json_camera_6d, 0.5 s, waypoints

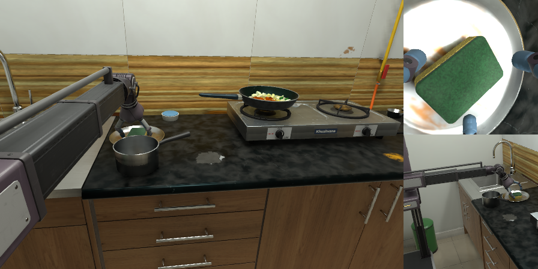R -262 -23 1031, -3 58 81, 87 -39 30, 99, tips 0 -59 147, 48 28 147, -52 28 147. Camera 462, 3 -91 -41
{"arm": {"position": [-0.262, -0.023, 1.031], "rotation": [-0.492, -0.717, 0.494, 0.870, -0.388, 0.304], "gripper": 0.099, "thumb": [0.000, -0.059, 0.147], "index": [0.048, 0.028, 0.147], "middle": [-0.052, 0.028, 0.147]}}

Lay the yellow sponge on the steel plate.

{"arm": {"position": [-0.261, -0.077, 1.007], "rotation": [-0.492, -0.726, 0.481, 0.870, -0.393, 0.296], "gripper": 0.095, "thumb": [0.000, -0.056, 0.147], "index": [0.048, 0.028, 0.147], "middle": [-0.048, 0.028, 0.146]}}
